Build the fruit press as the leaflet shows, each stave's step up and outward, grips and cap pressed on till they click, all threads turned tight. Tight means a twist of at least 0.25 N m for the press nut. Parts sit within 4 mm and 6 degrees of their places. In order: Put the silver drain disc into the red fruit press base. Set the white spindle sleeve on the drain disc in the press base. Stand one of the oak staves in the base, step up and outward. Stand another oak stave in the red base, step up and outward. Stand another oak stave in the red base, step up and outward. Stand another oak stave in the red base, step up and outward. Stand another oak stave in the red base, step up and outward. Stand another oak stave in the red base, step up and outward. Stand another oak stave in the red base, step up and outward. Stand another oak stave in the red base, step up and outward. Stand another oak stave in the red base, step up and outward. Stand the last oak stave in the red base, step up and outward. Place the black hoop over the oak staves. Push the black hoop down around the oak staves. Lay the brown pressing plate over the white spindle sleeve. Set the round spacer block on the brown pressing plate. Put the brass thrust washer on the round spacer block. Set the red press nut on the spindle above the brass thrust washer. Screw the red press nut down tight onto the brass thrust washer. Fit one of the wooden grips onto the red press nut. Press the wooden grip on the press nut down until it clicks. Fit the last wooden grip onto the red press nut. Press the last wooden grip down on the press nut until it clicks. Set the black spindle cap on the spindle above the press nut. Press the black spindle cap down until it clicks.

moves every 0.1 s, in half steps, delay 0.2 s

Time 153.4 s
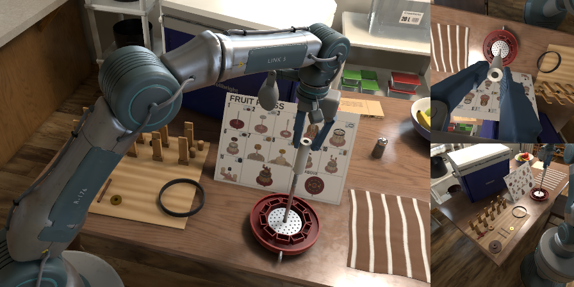C542 R553647417499600500407499535027e470577372

hold
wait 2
R495496498
R493496498
hold
hold
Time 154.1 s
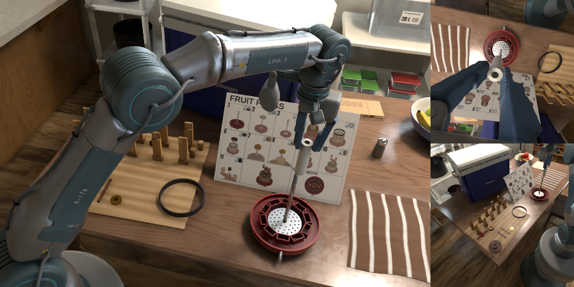C542 R553647417499600500406499535027e470577372

hold
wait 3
R496506500
R493516498
R493518498
R495514498
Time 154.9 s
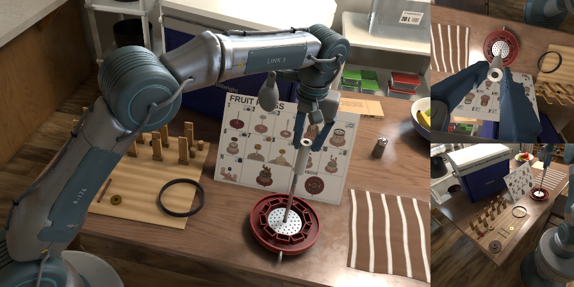C542 R553647417499600500406499535027e470577372

R497508499
hold
hold
hold
hold
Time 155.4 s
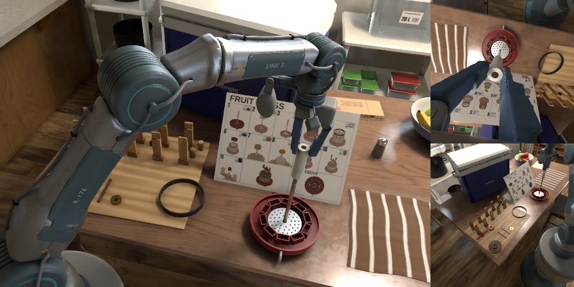C542 R552651418499600500406499535027e470577372

R497510497
R497526497
R499538498
R499540498
R497534499
R497524497
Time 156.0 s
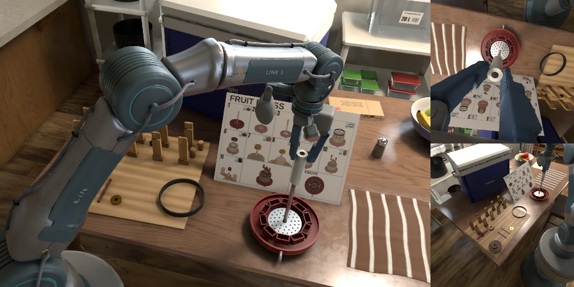C542 R552657418499600500406499535027e470577373

hold
hold
hold
R498502501
R499498503
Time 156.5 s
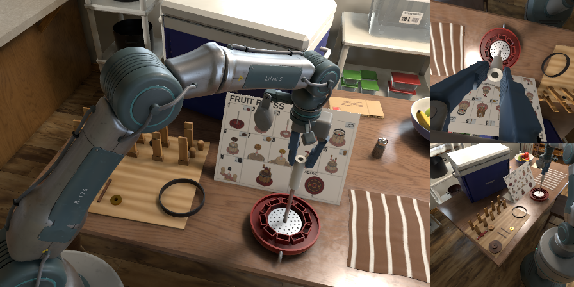C542 R552661418500600500406500535027e471577373

R496498501
R493498498
R493498494
hold
R499496492
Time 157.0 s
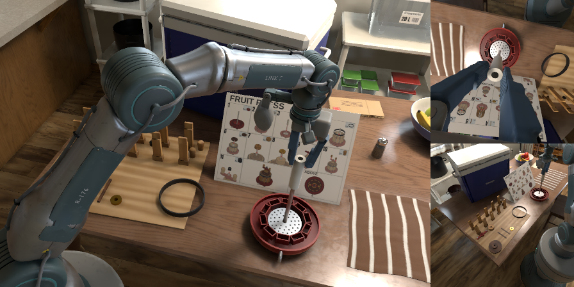C542 R552661418499600500406500535027e471578373

R502496493
R503496497
R504496499498502501500
R503496501
R501498502499500498500
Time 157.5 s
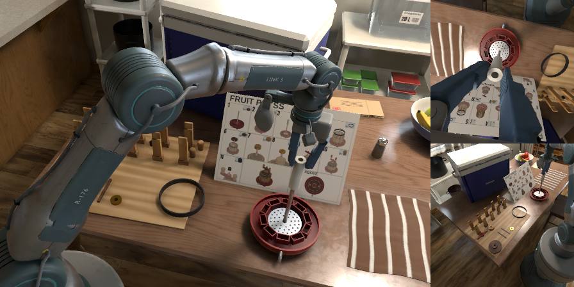C542 R552661417499600500406499535027e471578373

R498500501
R497502497
hold
R497498497
hold
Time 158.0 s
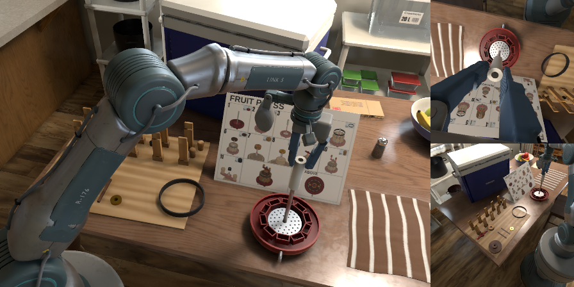C542 R552662418499600500407499536027e471578373

hold
R497516499
R497538499
R497558499
R499562498
R497566497
